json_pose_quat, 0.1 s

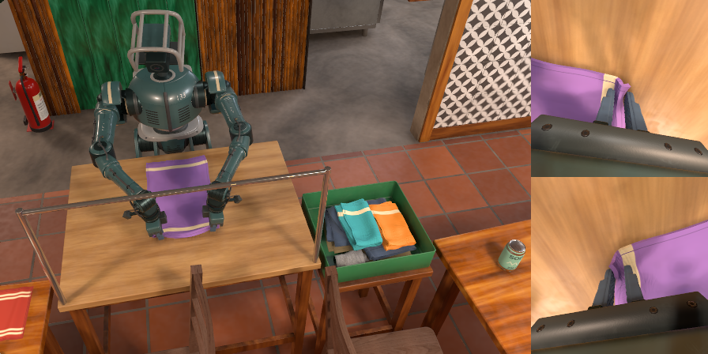R 603 -86 815, -10 13 -99, -99 0 11, 17. L 603 108 815, -12 -13 -98, 99 -1 -13, 17. Base. Camera 1833 23 2242, -70 16 -69, 21 98 1
{"right": {"position": [0.603, -0.086, 0.815], "rotation": [0.010, -0.703, 0.706, 0.084], "gripper": 0.017}, "left": {"position": [0.603, 0.108, 0.815], "rotation": [0.001, 0.703, 0.705, -0.090], "gripper": 0.017}, "base": [0.000, 0.000, 0.000]}

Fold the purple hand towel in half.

{"right": {"position": [0.600, -0.086, 0.812], "rotation": [-0.003, -0.701, 0.706, 0.098], "gripper": 0.012}, "left": {"position": [0.598, 0.107, 0.813], "rotation": [-0.012, 0.702, 0.705, -0.103], "gripper": 0.012}}
